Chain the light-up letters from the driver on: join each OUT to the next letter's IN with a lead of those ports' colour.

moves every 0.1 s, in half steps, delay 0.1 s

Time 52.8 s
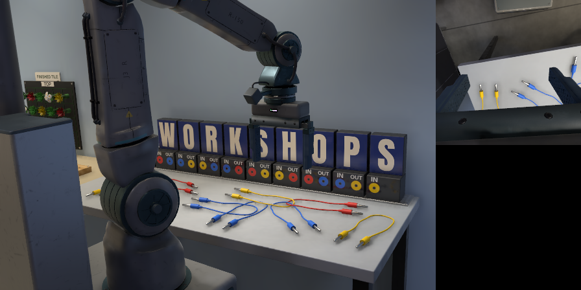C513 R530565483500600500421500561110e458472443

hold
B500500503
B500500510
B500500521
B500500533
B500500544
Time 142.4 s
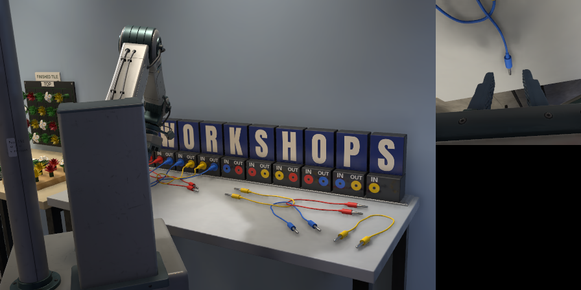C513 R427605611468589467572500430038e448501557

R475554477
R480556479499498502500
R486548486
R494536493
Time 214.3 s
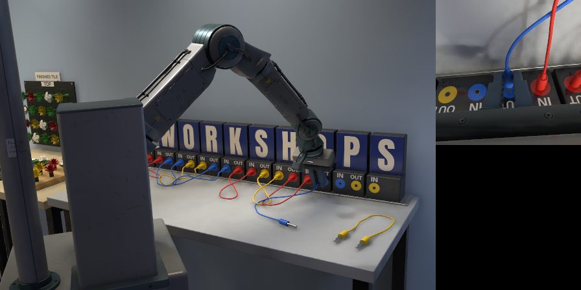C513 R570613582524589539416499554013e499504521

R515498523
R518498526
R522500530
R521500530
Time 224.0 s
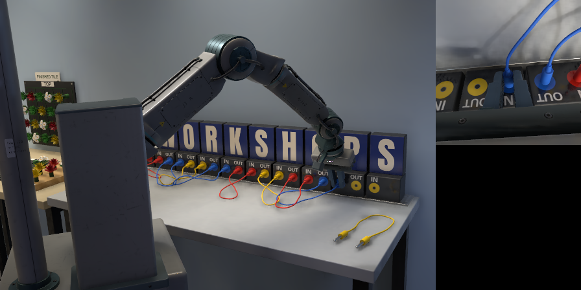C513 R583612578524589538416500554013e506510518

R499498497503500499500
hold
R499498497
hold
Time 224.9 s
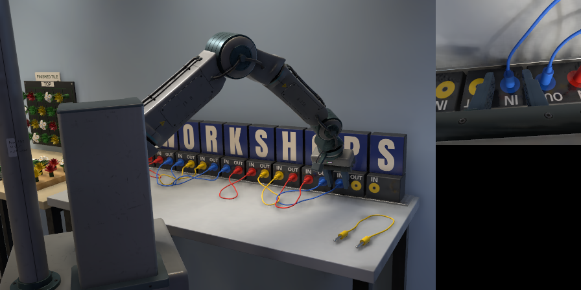C513 R583612577526588539416500555038e506509517

R495470481500514500500
R493456463500534500500
R497460449502560501500
R500472440501580503500
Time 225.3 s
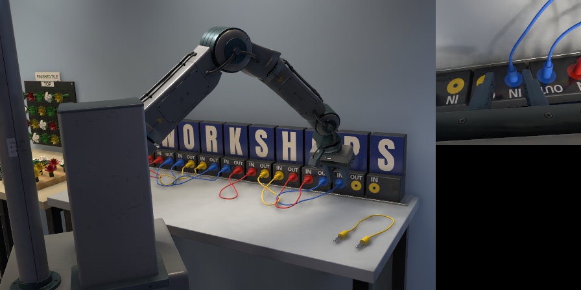C513 R583607573530588536423500563038e501504517

R506480436499590502500
R508486432499592502500
R508490430499592502500
R508496426499592504500
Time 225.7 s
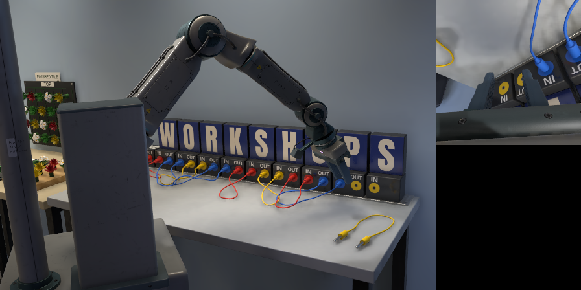C513 R584602561544588514470499596038e488499531

R509500428497592501500
R509502428497592501500
R506504429497592501500
R505504429499592502500
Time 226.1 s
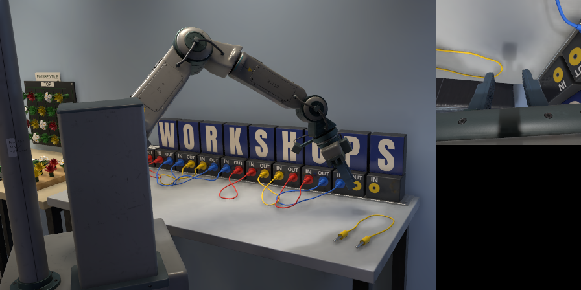C513 R585601547544589486533499594038e481508548

R501504432499590502500
R501504432499590502500
R501504432499592502500
R501504434500592500500
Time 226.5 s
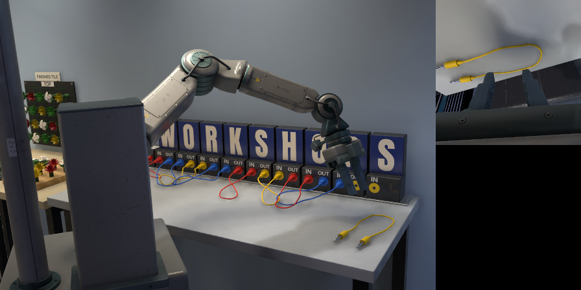C513 R586601533526589463582500557038e486522556

R498504435500590500500
R496504438499590502500
R496506440499590502500
R496506445500586500500
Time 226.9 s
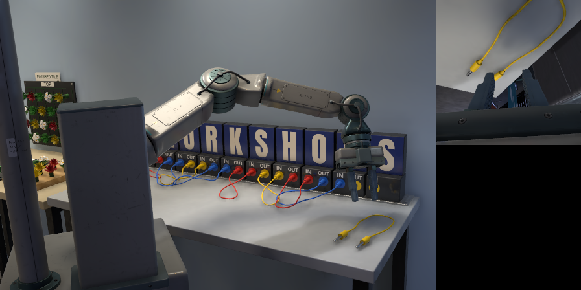C513 R585602520499589455600500497038e500534551

R496504451500576500500
R497504458500562500500
R500504468500544500500
R499504480500524500500
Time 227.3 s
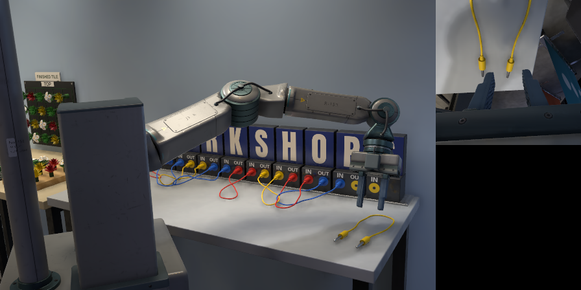C513 R585604510476589461584500446038e512541539

R499500491500510500500
hold
hold
hold
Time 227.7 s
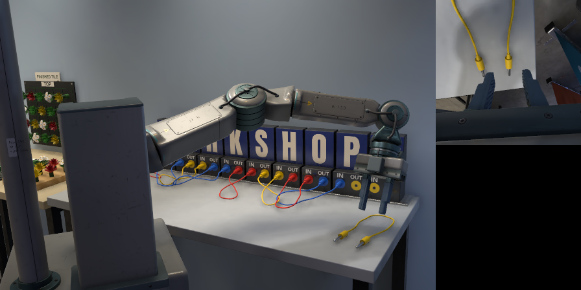C513 R585604507471589464577500437038e514542536

R494510493
R487524484499502502500
R481542477499506502500e497516512
R478552474499508502500e499522513
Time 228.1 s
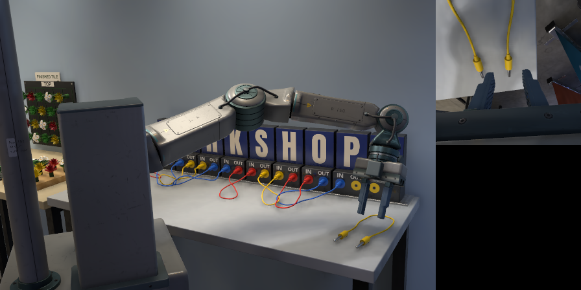C513 R583607505471589465577500436038e514542537

R482554480499506502500
R488546487499504502500
R494536493
R497524497
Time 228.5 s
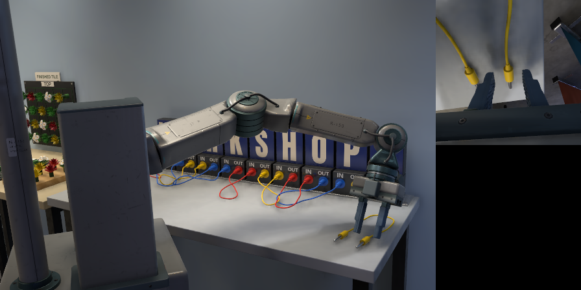C513 R580617501468588465574501433038e514546538

hold
R500504500
hold
R500500500500500500462
hold
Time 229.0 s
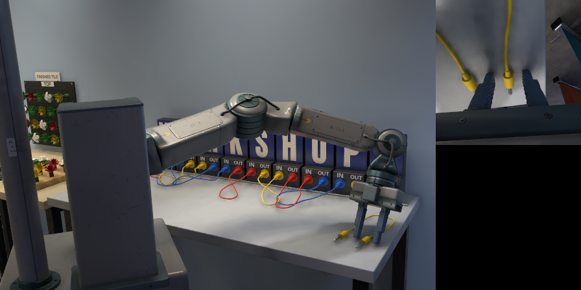C513 R580620501468588465574500433038e514548539

hold
hold
hold
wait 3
R499480502500490500500
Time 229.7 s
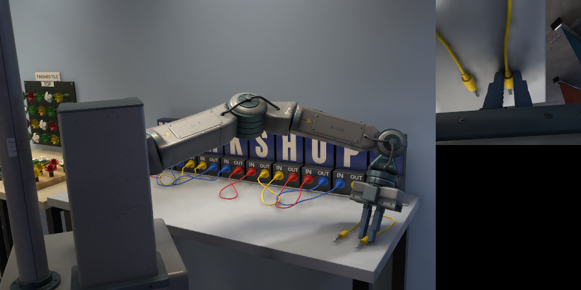C513 R580620501468588465574500433012e514548539

R500458504500476500500
R504446512501452498500
R505450519501430498500
R505460530500418500500
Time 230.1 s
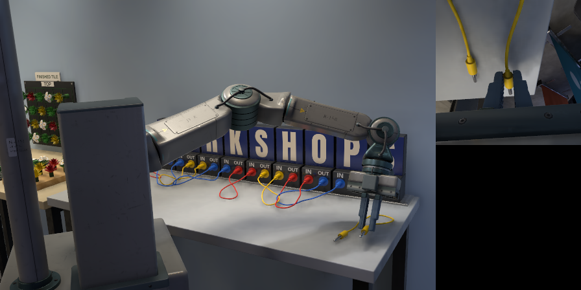C513 R581612503477589460587500451012e511543542

R504468538498414499500
R506476543498414499500e430448545
R506482550501412498500e432446535
R506490554501414498500e435442522
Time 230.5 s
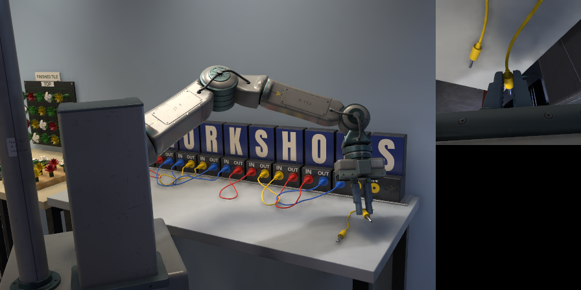C513 R582605510504588453600500509013e497531552

R506494556501414498500e444436506
R505496558500414500500
R505498558500412500500
R504500560500412500500
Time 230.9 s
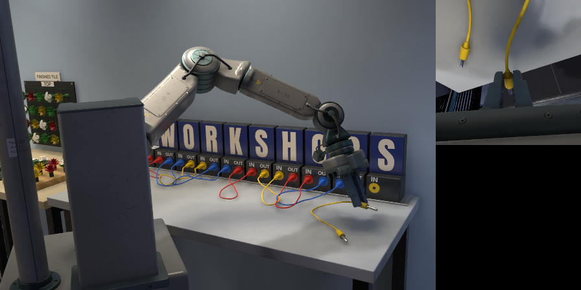C513 R583604522530588464577500564013e486519554

R504502562501414498500
R504504562501414498500
R503504564501414498500
R504504562500412500500
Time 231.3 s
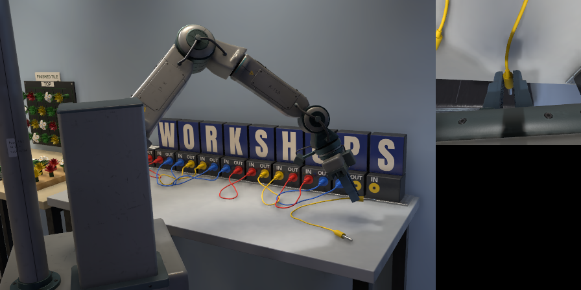C513 R584606534545588487526501596013e483505543

R501504563500412500500
R504504562500412500500
R504506560502414501500
R506510556502416501500
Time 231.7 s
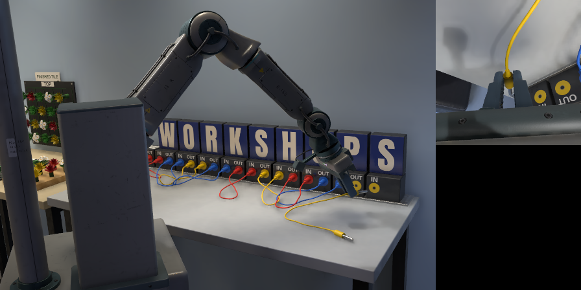C513 R584607547544588514467501594013e491497523

R507512552503420499500
R508514546501430498500
R510514540500444500500
R509516532501464503500
